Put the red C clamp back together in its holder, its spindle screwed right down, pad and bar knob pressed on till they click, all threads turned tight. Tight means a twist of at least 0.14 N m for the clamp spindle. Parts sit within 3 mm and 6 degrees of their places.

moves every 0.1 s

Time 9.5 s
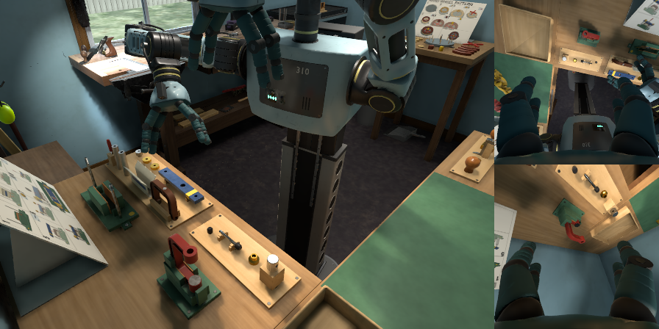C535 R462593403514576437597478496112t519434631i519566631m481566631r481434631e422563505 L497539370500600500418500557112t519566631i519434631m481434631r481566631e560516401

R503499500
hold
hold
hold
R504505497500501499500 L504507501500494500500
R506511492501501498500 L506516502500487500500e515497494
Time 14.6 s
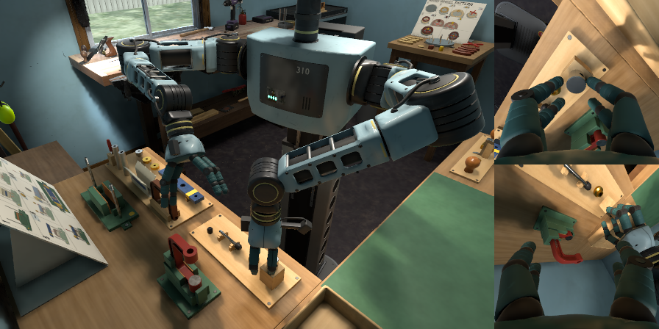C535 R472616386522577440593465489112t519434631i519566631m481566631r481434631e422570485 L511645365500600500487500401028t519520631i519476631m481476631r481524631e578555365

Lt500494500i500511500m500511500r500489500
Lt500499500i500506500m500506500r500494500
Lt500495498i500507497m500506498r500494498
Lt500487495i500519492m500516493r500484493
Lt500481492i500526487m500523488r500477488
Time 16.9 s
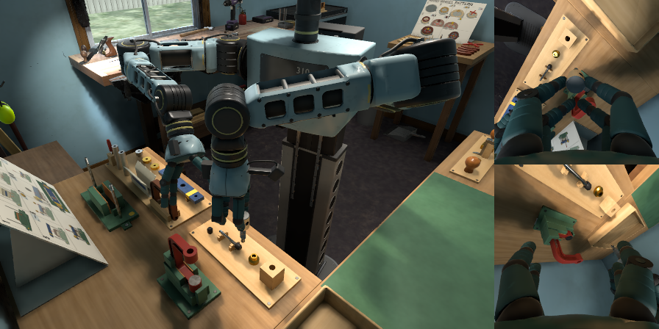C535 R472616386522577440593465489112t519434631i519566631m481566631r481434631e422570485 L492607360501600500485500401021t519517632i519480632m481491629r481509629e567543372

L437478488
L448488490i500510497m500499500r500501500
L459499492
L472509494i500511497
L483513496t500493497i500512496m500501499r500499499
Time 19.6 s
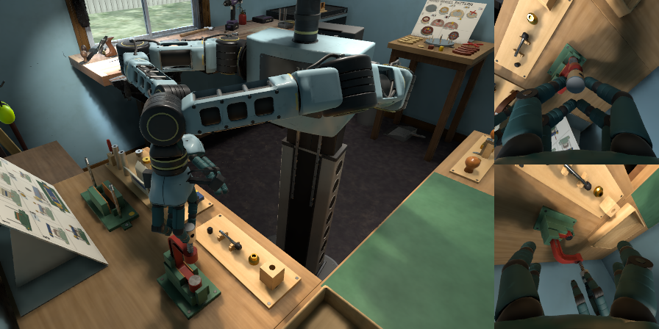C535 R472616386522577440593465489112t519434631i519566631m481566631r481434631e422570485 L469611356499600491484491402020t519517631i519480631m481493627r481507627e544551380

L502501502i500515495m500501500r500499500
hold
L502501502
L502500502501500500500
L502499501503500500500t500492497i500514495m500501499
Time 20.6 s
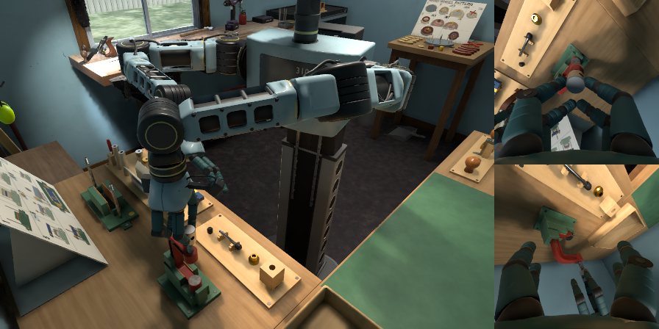C535 R472616386522577440593465489112t519434631i519566631m481566631r481434631e422570485 L469612355500600498484498401020t519517631i519480631m481493627r481507627e542555381

L501501499t500489496i500519493m500505498r500495498
Lt500488496m500505498
Lt500489496i500518493m500504498
Li500517494m500503499r500497499
hold
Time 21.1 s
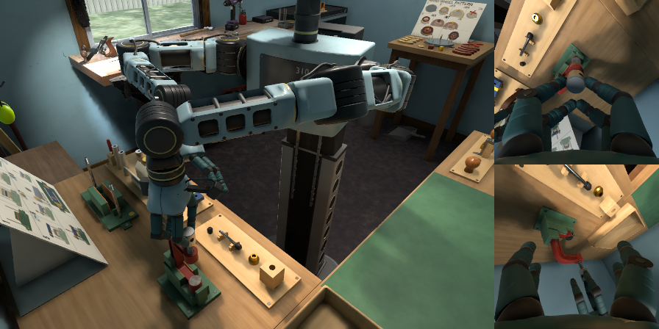C535 R472616386522577440593465489112t519434631i519566631m481566631r481434631e422570485 L469613355500600500484500401020t519517631i519480631m481493627r481506627e541556381

Lt500490497i500516494m500502499r500498499
hold
Lt500491497r500499500
Li500515495m500501500
hold
Li500514495r500499500
Lt500492497m500500499
L504499501m500500499r500500499
Li500513496m500499500
Li500514495m500501500
Lt500490497i500516494m500503499r500497499
Lt500489496i500518493m500505498r500496498
hold
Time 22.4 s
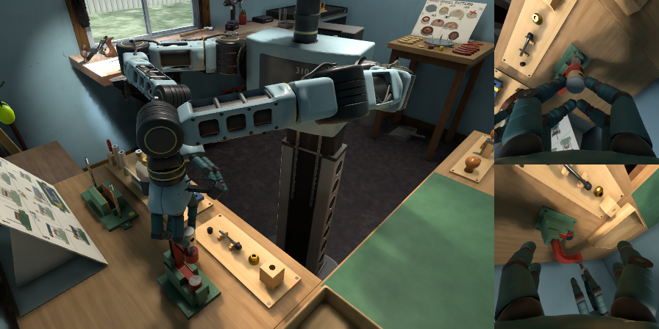C535 R472616386522577440593465489112t519434631i519566631m481566631r481434631e422570485 L469613355500600500484500401020t518517631i519480631m481493627r481507627e542555381

Lr500497499
Lt500490497i500517494m500503499
hold
L503500501
Lt500491497i500516495m500502500r500498500
Li500515495m500501500r500499500
L503500501500507500500t500492497r500499500
L503500504500520500500i500514496m500499500r500501500
L504500506500537500500t500493498i500513496
L506500509500554500500
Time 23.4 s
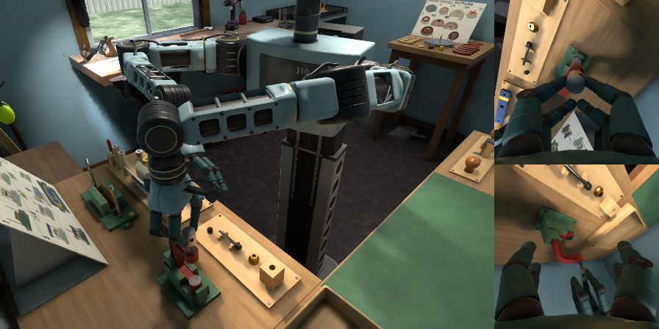C535 R472616386522577440593465489112t519434631i519566631m481566631r481434631e422570485 L469613356500600500462500407020t518517631i519480632m481492628r481508628e543555380

L508501509500565500500
L510501509500571500500m500501500r500499500
L512501508500574500500
L514500506501575500500e513500490
L514500504501575500500e513499491
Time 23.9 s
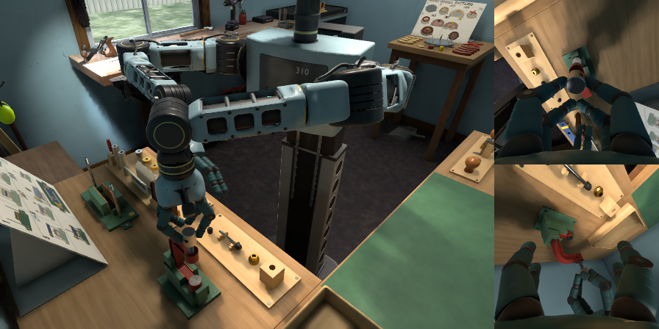C535 R472616386522577440593465489112t519434631i519566631m481566631r481434631e422570485 L473613359500600500403500477020t518517631i519481632m481492628r481507628e547555377

L515500501501575500500
L515501499500575500500i500512496m500499500r500501500
L514501496500575500500t500493498i500511496
L513501494500575499500m500498500r500502500
L512500492500576499500m500499500
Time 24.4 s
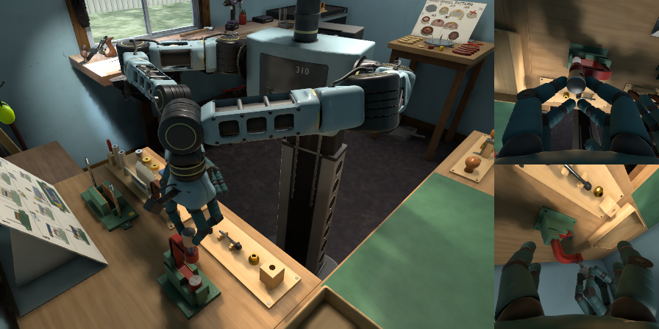C535 R472616386522577440593465489112t519434631i519566631m481566631r481434631e422570485 L477613358500600500428500569020t519518632i519481631m481491628r481509628e553555373

L510500490500575499500t500492497i500512496m500501500r500499500
L508501489500575500500t500491497i500514495m500503499r500497499
L505501489500575500500t500490497i500515495m500504499r500496499
L503500488500575500500
L501500488500575500500m500502499r500498499
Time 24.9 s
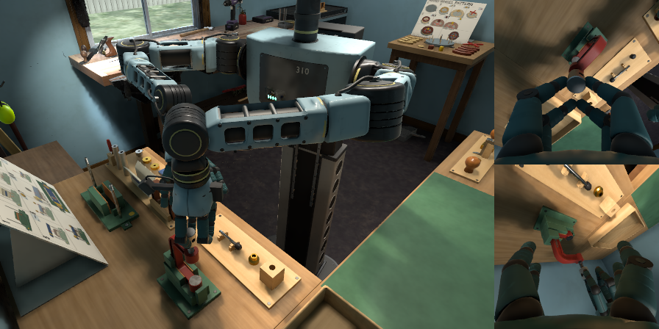C535 R472616386522577440593465489112t519434631i519566631m481566631r481434631e422570485 L479613354500600500510500600020t519517631i519481631m481493628r481507628e554558372

L498501489500576500500i500514495m500501499r500499499
L496500491500571500500t500491497i500513496m500500499r500501500
L496500493500562500500t499492497i500512496m500499500
L497500495500547500500
Li500514495m500501500r500499500
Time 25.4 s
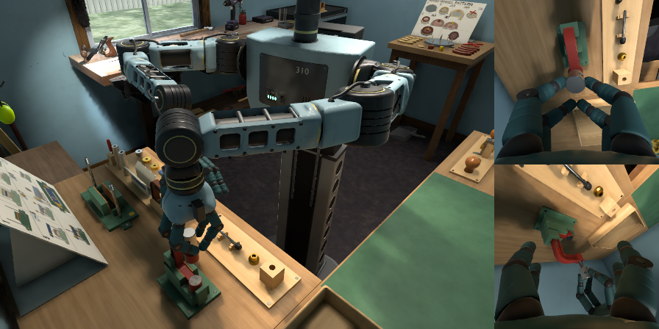C535 R472616386522577440593465489112t519434631i519566631m481566631r481434631e422570485 L477614350500600500586500551020t519517631i519480632m481492628r481508628e551561373

L500500499499514500500t500491497i500516494m500502499r500498499
Li500517494m500503499r500497499
Li500516494
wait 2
Lt500495499i500508498m500501500r500499500
Lt499500500i500500501m500500499r500500499
Lt500502500i500498500m500498500r500502500
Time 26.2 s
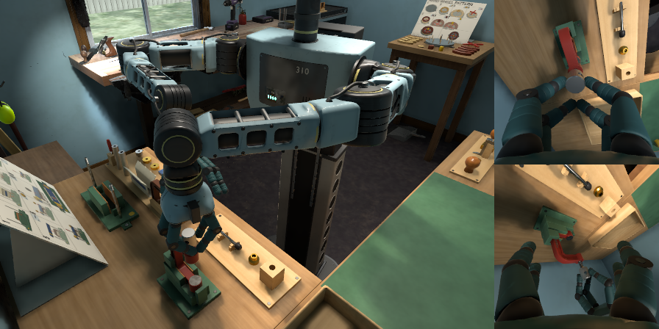C535 R472616386522577440593465489112t519434631i519566631m481566631r481434631e422570485 L476614350500600500590500544022t519517631i519479632m481493628r481507628e550561373

Lt500504499i500496499m500496500r500504500
Lt500508500i500494499m500489502r500511502
Lt500506500i500494499m500487503r500513503
Li500497500m500488503r500512503
Li500502500m500492502r500508502
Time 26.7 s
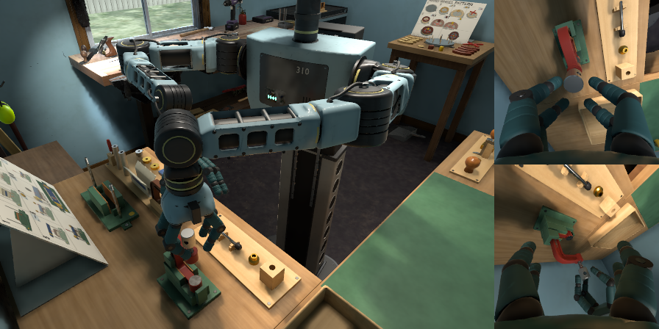C535 R472616386522577440593465489112t519434631i519566631m481566631r481434631e422570485 L477614350500600500590500544036t519524631i519472631m481481630r481519630e550561373

L503499501500492500500
L505499503500478500500e502495500
L507499505500460500500m500498500r500502500
L508499508500442500500
L508499510500430500500
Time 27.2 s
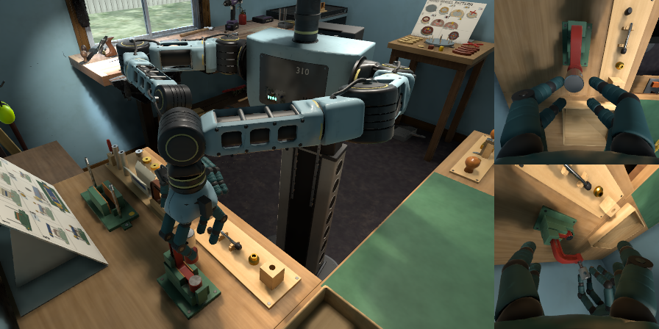C535 R472616386522577440593465489112t519434631i519566631m481566631r481434631e422570485 L478614351500600500563500578033t519525631i519475631m481476631r481524631e552559373

L507499512500423501500
L505498513500420501500
L502499514500419501500
L500498513500418500500
L497499513500418500500
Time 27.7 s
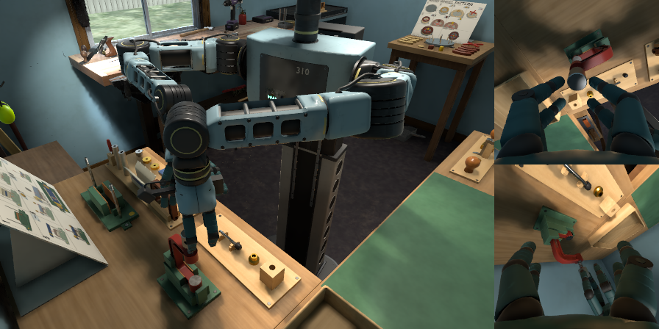C535 R472616386522577440593465489112t519434631i519566631m481566631r481434631e422570485 L479613356500600500463500593033t519525631i519475631m481475631r481525631e555557372

L494499512500418500500e491493507
L492499510500418500500e488493509
L490499507500418501500
L489498505500418501500
L488499502500418501500
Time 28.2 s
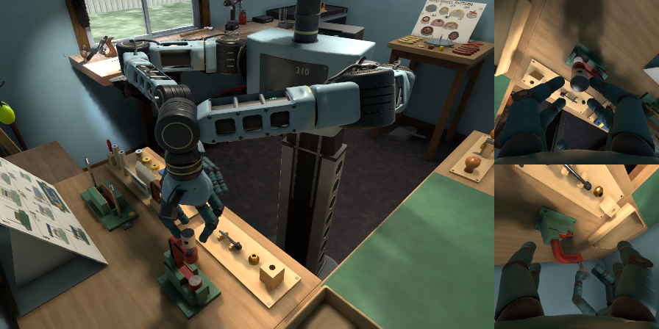C535 R472616386522577440593465489112t519434631i519566631m481566631r481434631e422570485 L475613359500600500400500510033t519525631i519475631m481475631r481525631e551554375

L488499499500418500500
L489499496500418500500
L491499494500418500500
L493500492499419500500
L495500490499419500500
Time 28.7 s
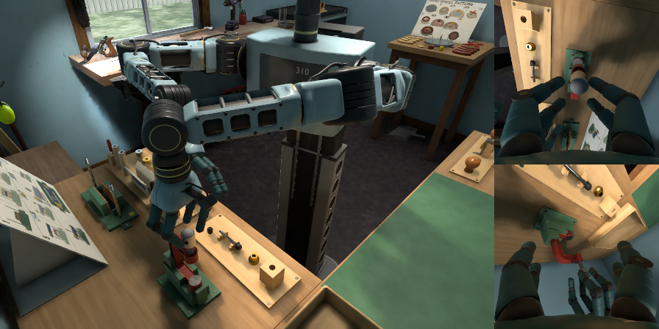C535 R472616386522577440593465489112t519434631i519566631m481566631r481434631e422570485 L471613357500600500445500416033t519525631i519475631m481475631r481525631e545555379

L497500489499419500500
L500499488500418501500
L503499488500418501500
L506499488500418500500e496498505
L509499489500418500500e499496502
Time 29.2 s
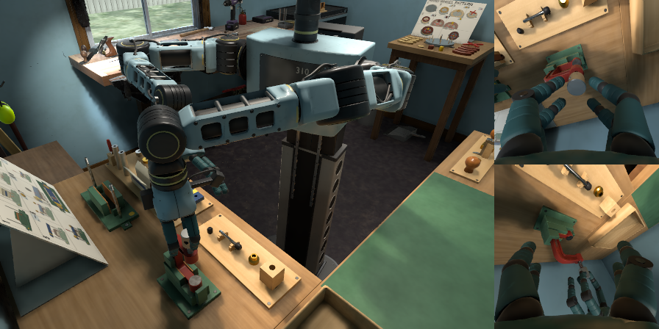C535 R472616386522577440593465489112t519434631i519566631m481566631r481434631e422570485 L470613352500600500549500413033t519525631i519475631m481475631r481525631e542556381

L511499491499418500500
L511499494499424500500
L512499496500433500500
L510499498500450500500
L507499499500469500500
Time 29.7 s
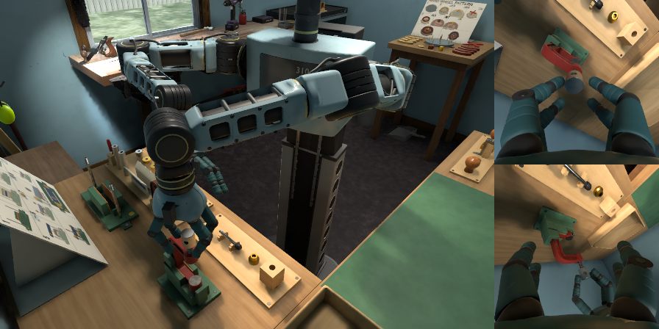C535 R472616386522577440593465489112t519434631i519566631m481566631r481434631e422570485 L474613350500600500598500480033t519525631i519475631m481475631r481525631e544552380

hold
hold
hold
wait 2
Lt500495500i500505500m500504500r500496500
hold
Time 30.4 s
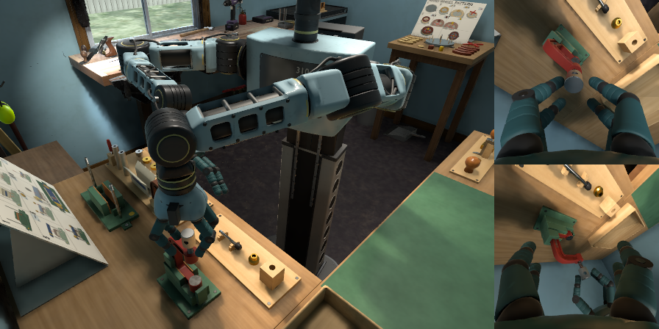C535 R472616386522577440593465489112t519434631i519566631m481566631r481434631e422570485 L474613350500600500600500493032t519524631i519476631m481476631r481524631e545552380

Lt500495500i500501500m500504500r500496500
Lt500495500m500504500r500496500
Lt500495500m500504500r500496500
Lt500497500m500504500r500496500
Li500504499m500502500r500498500
